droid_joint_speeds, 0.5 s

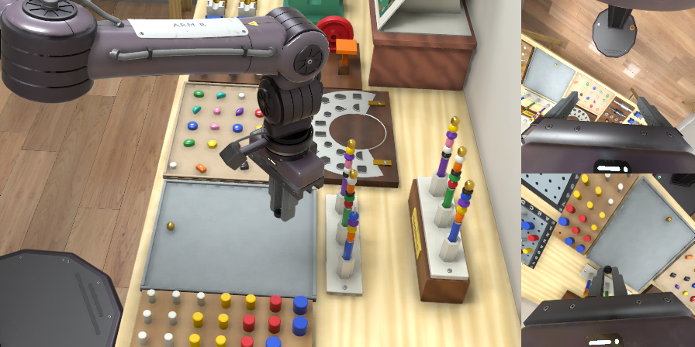R joints 92 77 -105 79 -78 3 79, 439 -531 156, 0 0 -100, -23 97 0, 14. L joints 155 7 -109 116 -46 53 -150, 304 -52 413, 0 0 -100, 0 100 0, 110. Torso joints 857. Base. Camera 86 -1170 922, 32 65 -69, 90 -43 2

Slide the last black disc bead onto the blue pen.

[0.24, -0.84, -0.64, -1.27, 0.04, 0.70, -0.41, 0.91, 0.01, 0.00, 0.00, 0.01, 0.01, 0.01, 0.01, 0.00, -0.001, 0.000, 0.000, 0.000]
